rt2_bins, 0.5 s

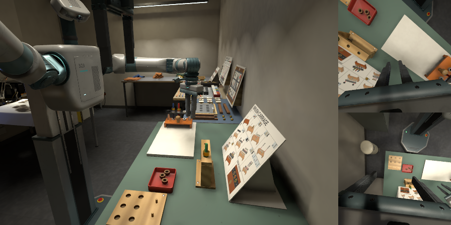R 463 -347 512, 0 0 -100, 0 100 0, 128. L 609 118 209, -1 1 -100, -74 68 1, 29. Base. Camera 698 -831 528, -20 93 -30, 98 20 -3

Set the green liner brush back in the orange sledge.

0 128 128 128 128 128 128 0 159 35 126 128 128 128 198 128 128 128
